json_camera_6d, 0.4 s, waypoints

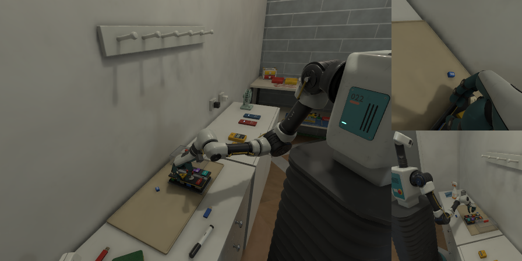R -57 211 893, 1 89 45, -99 -5 13, 22, tips 15 29 124, 23 66 126, 7 65 125, -10 39 63, -21 38 57. Base. Camera 1487, -3 -89 -45
{"arm": {"position": [-0.057, 0.211, 0.893], "rotation": [-0.141, 0.445, -0.885, -0.990, -0.054, 0.131], "gripper": 0.022, "thumb": [0.015, 0.029, 0.124], "index": [0.023, 0.066, 0.126], "middle": [0.007, 0.065, 0.125], "ring": [-0.010, 0.039, 0.063], "little": [-0.021, 0.038, 0.057]}, "base": [0.000, 0.000, 0.000]}

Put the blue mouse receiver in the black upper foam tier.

{"arm": {"position": [-0.142, 0.232, 0.905], "rotation": [0.293, 0.421, -0.858, -0.956, 0.153, -0.252], "gripper": 0.021, "thumb": [0.015, 0.029, 0.124], "index": [0.023, 0.065, 0.125], "middle": [0.007, 0.065, 0.125], "ring": [-0.010, 0.040, 0.066], "little": [-0.021, 0.039, 0.058]}, "base": [0.000, 0.000, 0.000]}
